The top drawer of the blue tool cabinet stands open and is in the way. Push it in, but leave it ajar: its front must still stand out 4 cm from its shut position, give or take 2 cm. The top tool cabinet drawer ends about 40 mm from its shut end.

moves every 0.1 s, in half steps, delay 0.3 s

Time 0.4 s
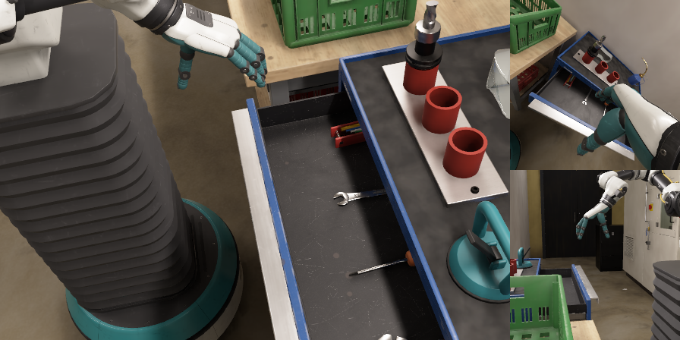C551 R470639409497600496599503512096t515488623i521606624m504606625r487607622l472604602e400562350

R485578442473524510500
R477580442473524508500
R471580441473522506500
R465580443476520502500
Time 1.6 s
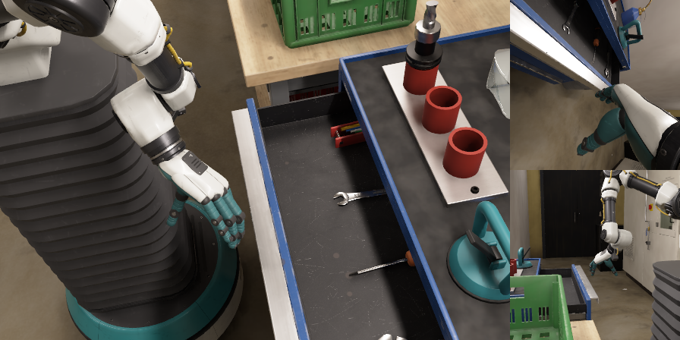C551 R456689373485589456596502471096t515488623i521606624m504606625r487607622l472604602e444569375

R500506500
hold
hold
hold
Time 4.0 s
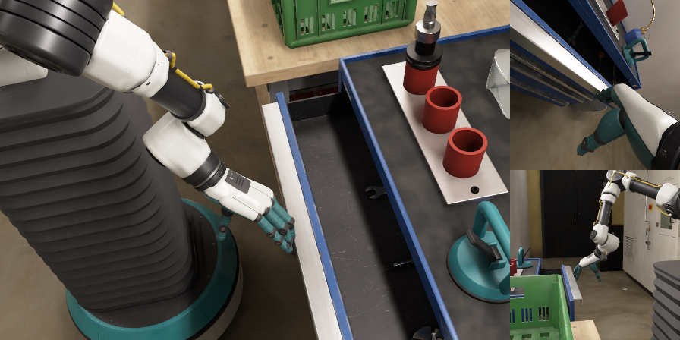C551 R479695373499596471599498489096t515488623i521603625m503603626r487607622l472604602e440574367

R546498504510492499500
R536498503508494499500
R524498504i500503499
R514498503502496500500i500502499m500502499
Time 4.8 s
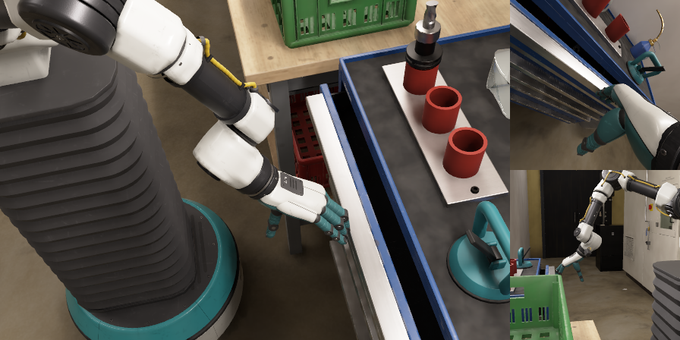C551 R498695374502599484600498500096t515488623i522608623m504608625r487607622l472604602e445573373

R498498502
R478498502496504502500
R454498502490508501500i500499501
R428498500484512501500i501498501m500499501
R410498500482516500500m500498501
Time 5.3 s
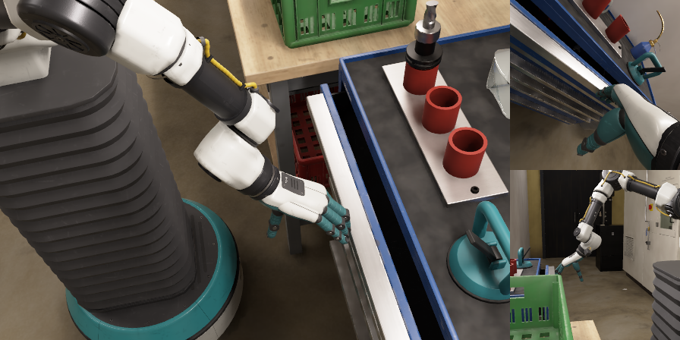C551 R499695374502599484600498501096t515488623i521608623m504607625r487607622l472604602e445574373

R418496501484514501500
R434498500486512501500
R460498500490508501500m500499500
R478498502
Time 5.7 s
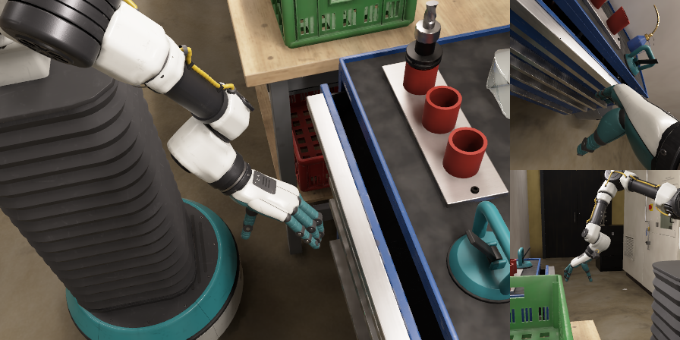C551 R485695373500597475600498492096t515488623i521605624m504608625r487607622l472604602e441573368

R490498503498502502500
hold
hold
hold
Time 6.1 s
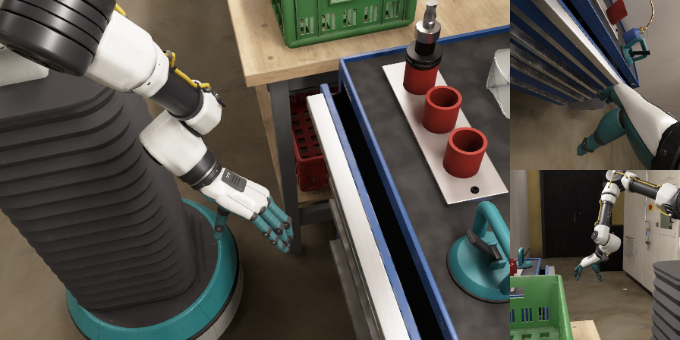C551 R475694372498595468599497486096t515488623i521604625m504607625r487607622l472604602e440574366

hold
hold
hold
hold
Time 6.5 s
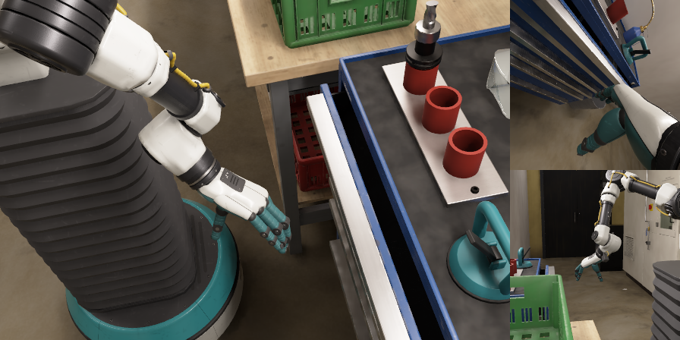C551 R475695372497595468599498486096t515488623i521604625m504607625r487607622l472604602e440574366

hold
hold
hold
hold
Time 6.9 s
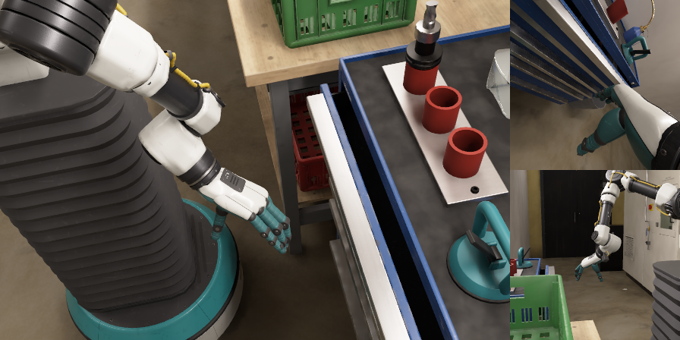C551 R475695372497595468599498486096t515488623i521604625m504607625r487607622l472604602e440574366

hold
hold
hold
hold
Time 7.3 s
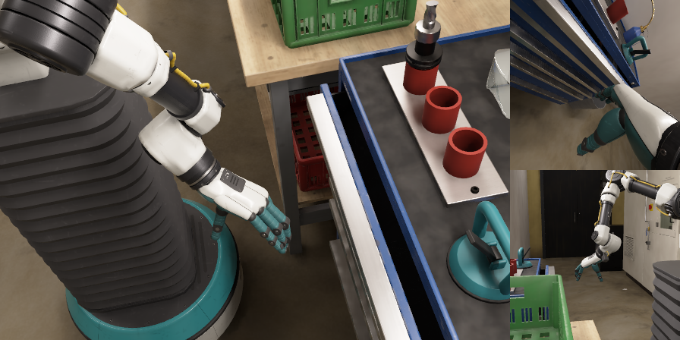C551 R475695372497595468599498486096t515488623i521604625m504607625r487607622l472604602e440574366

done
